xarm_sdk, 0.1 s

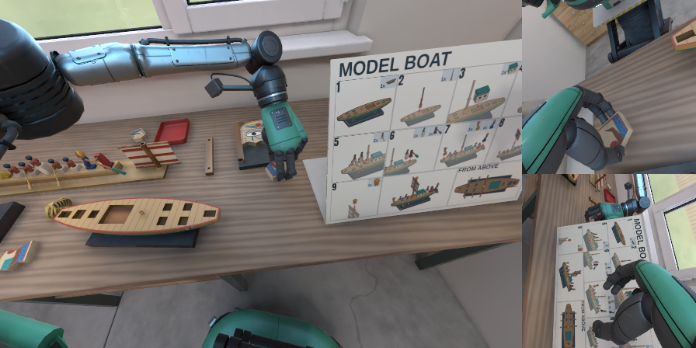R 422 -339 246, 33 -11 -94, 34 94 2, 49, tips 15 15 124, 24 78 125, 6 79 125, -10 41 66, -22 39 59. L 497 46 58, 3 0 -100, 86 52 3, 41, tips 14 -17 124, 24 -74 126, 6 -72 126, -10 -41 57, -22 -41 51. Base. Camera 225 17 366, 61 16 -77, 18 -98 -6
right.set_servo_cartesian([421.6, -338.5, 246.1, 179.0, 20.5, 159.5])
right.set_gripper_position(430)
right.move_thumb(15.2, 14.7, 124.3)
right.move_index(23.7, 77.9, 125.1)
right.move_middle(6.0, 78.6, 125.0)
right.move_ring(-9.9, 40.6, 66.1)
right.move_little(-21.5, 39.5, 59.1)
left.set_servo_cartesian([497.1, 45.8, 57.8, 178.5, 1.2, 121.0])
left.set_gripper_position(361)
left.move_thumb(14.5, -17.0, 124.2)
left.move_index(24.0, -73.9, 125.7)
left.move_middle(6.0, -71.5, 125.6)
left.move_ring(-9.7, -40.7, 56.6)
left.move_little(-21.7, -40.8, 51.2)
base.move(0.0, 0.0, 0.0)

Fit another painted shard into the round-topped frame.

right.set_servo_cartesian([421.5, -338.6, 245.9, 179.1, 20.5, 159.5])
right.move_thumb(15.3, 14.8, 124.3)
right.move_index(23.6, 78.1, 125.1)
right.move_little(-20.8, 39.5, 58.6)
left.set_servo_cartesian([510.4, 48.9, 60.5, 178.3, 3.0, 135.0])
left.set_gripper_position(228)
left.move_thumb(15.2, -29.0, 122.3)
left.move_index(23.4, -66.7, 124.7)
left.move_middle(5.8, -66.0, 124.2)
left.move_ring(-9.7, -42.6, 55.8)
left.move_little(-21.6, -41.7, 50.4)
